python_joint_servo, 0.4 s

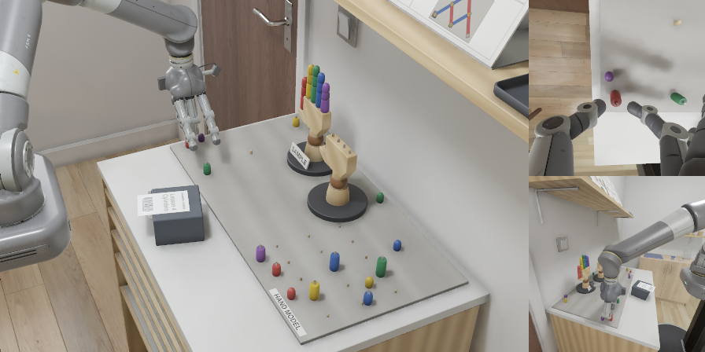R joints -71 52 -47 91 20 68 81, 528 363 73, 0 -7 -100, 6 -100 7, 32, tips 0 -29 176, 30 124 157, 0 27 178, -30 123 158. Torso joints 735. Base. Camera 100 -1262 1127, 30 75 -59, 93 -37 0
arm.servo_j([-1.238, 0.904, -0.819, 1.583, 0.344, 1.181, 1.410])
arm.gripper.move(0.032)
arm.move_thumb(0.000, -0.029, 0.176)
arm.move_index(0.030, 0.124, 0.157)
arm.move_middle(0.000, 0.027, 0.178)
arm.move_ring(-0.030, 0.123, 0.158)
torso.move(0.735)
base.move(0.000, 0.000, 0.000)

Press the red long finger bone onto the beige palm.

arm.servo_j([-1.221, 0.949, -0.788, 1.590, 0.398, 1.120, 1.414])
arm.gripper.move(0.021)
arm.move_thumb(0.000, -0.023, 0.176)
arm.move_middle(0.000, 0.020, 0.178)
arm.move_ring(-0.030, 0.125, 0.157)
